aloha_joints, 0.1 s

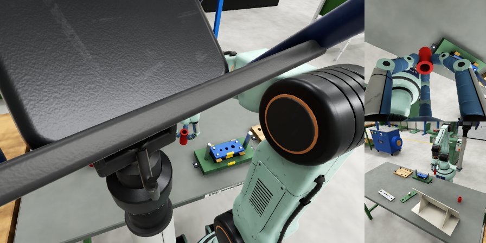R joints -5 -13 121 0 60 96, 313 31 209, 2 2 -100, -2 -100 -2, 25, tips 0 -20 146, 17 10 146, -18 11 146. Torso joints 175. Base. Camera -119 211 759, 64 -25 -73, -33 -94 3
[-0.088, -0.220, 2.110, 0.001, 1.041, 1.676, 0.17, 0.000, -0.020, 0.146, 0.017, 0.010, 0.146, -0.018, 0.011, 0.146, 0.175, 0.000, 0.000, 0.000]

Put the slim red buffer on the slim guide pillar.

[0.083, -0.255, 2.115, 0.023, 1.084, 1.462, 0.07, 0.000, -0.013, 0.144, 0.008, 0.005, 0.142, -0.010, 0.007, 0.142, 0.175, 0.000, 0.000, 0.000]
